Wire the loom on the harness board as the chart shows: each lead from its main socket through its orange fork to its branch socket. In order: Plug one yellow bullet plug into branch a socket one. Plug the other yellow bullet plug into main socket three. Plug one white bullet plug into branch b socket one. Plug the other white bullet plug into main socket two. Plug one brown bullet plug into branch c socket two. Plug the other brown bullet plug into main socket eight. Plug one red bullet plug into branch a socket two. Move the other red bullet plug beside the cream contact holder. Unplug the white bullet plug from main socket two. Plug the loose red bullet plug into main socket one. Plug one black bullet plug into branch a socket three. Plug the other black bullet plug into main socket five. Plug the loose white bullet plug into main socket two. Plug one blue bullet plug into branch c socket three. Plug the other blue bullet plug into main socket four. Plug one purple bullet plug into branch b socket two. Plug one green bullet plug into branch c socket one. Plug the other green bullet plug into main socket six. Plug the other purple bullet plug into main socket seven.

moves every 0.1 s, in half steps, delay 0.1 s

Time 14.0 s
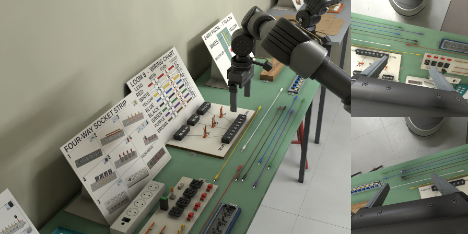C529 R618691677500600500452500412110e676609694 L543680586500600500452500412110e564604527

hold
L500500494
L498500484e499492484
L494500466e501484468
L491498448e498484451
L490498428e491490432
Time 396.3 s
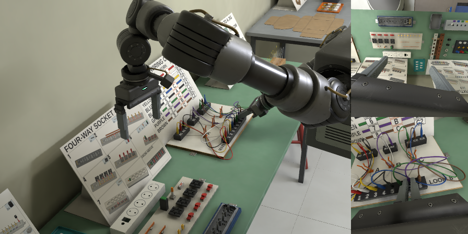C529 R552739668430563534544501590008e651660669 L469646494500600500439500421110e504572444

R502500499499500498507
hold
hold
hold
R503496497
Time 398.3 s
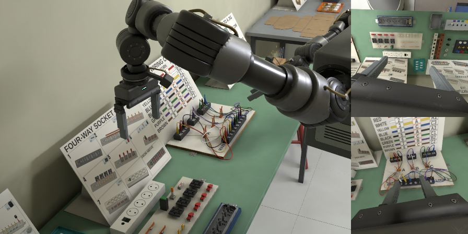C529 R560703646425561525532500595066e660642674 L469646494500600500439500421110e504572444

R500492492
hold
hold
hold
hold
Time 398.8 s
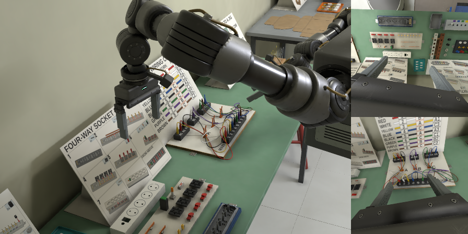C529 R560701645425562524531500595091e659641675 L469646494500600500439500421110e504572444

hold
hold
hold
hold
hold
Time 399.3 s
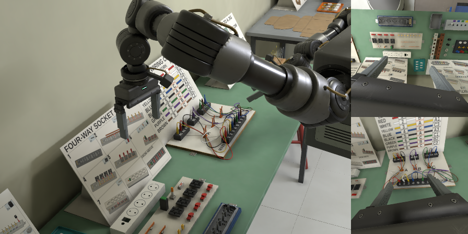C529 R560701645425562524531500595091e659641675 L469646494500600500439500421110e504572444

hold
hold
hold
hold
hold
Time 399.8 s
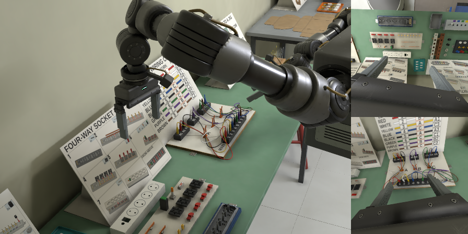C529 R560701645425562524531500595091e659641675 L469646494500600500439500421110e504572444

done
